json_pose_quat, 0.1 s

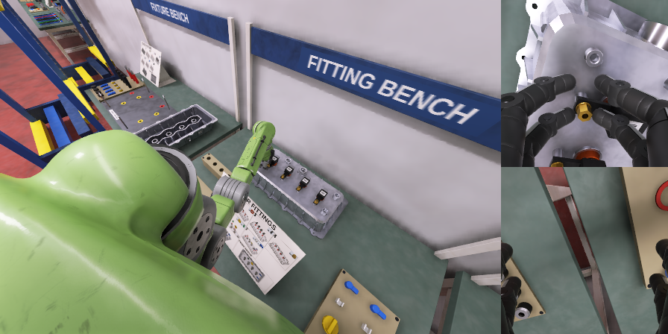R 147 -494 167, 0 0 -100, 42 91 0, 126, tips 18 -74 147, 18 74 147, -18 74 147, -18 -74 147. L 582 326 98, 14 -1 -99, 97 21 14, 16, tips 18 16 147, 18 -16 146, -18 -17 146, -18 16 146. Base. Head 38 53. Camera 91 45 810, 47 37 -80, 61 -79 0
{"right": {"position": [0.147, -0.494, 0.167], "rotation": [0.000, 0.217, 0.976, -0.002], "gripper": 0.126, "thumb": [0.018, -0.074, 0.147], "index": [0.018, 0.074, 0.147], "middle": [-0.018, 0.074, 0.147], "ring": [-0.018, -0.074, 0.147]}, "left": {"position": [0.582, 0.326, 0.098], "rotation": [0.061, 0.625, 0.777, 0.039], "gripper": 0.016, "thumb": [0.018, 0.016, 0.147], "index": [0.018, -0.016, 0.146], "middle": [-0.018, -0.017, 0.146], "ring": [-0.018, 0.016, 0.146]}, "base": [0.000, 0.000, 0.000], "head": [0.662, 0.925]}

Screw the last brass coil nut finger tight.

{"right": {"position": [0.147, -0.493, 0.168]}, "left": {"position": [0.574, 0.323, 0.097], "rotation": [0.068, 0.408, 0.910, 0.022], "thumb": [0.019, 0.016, 0.146], "middle": [-0.018, -0.017, 0.147], "ring": [-0.018, 0.019, 0.147]}, "head": [0.659, 0.924]}
